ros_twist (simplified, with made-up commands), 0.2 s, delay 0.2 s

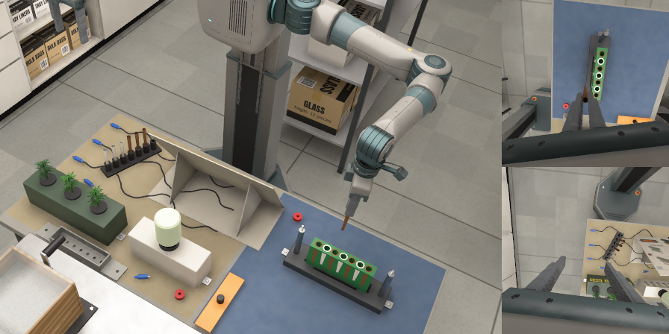R 495 -322 439, 0 0 -100, 0 100 0, 90. L 469 646 272, 0 -2 -100, 96 29 -1, 12. Base. Camera 1415 825 1414, -59 -31 -74, -54 84 7

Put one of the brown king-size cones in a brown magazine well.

right_twist: {linear: {x: 0.000, y: 0.000, z: 0.000}, angular: {x: 0.00, y: 0.00, z: 0.00}}
right_gripper: {position: 0.090}
left_twist: {linear: {x: 0.060, y: 0.176, z: -0.055}, angular: {x: 0.00, y: -0.03, z: -0.21}}
left_gripper: {position: 0.009}
cmd_vel: {linear: {x: 0.000, y: 0.000}, angular: {z: 0.00}}
